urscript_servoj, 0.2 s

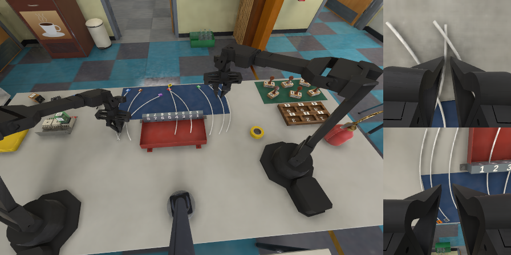R joints 34 6 96 1 77 42, 382 -253 151, 1 2 -100, 16 99 2, 16. L joints 34 28 92 3 70 13, 398 229 10, -18 6 -98, 34 94 0, 9. Camera -91 -16 654, 55 -13 -83, -23 -97 0
servoj([0.5852, 0.1079, 1.6748, 0.0163, 1.3416, 0.7374]) # right
rq_move(193) # right
servoj([0.5932, 0.4924, 1.6092, 0.0541, 1.2284, 0.2234]) # left
rq_move(221) # left

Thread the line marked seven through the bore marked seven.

rq_move(194) # right
servoj([0.5911, 0.4926, 1.6092, 0.0509, 1.2298, 0.2237]) # left
rq_move(255) # left
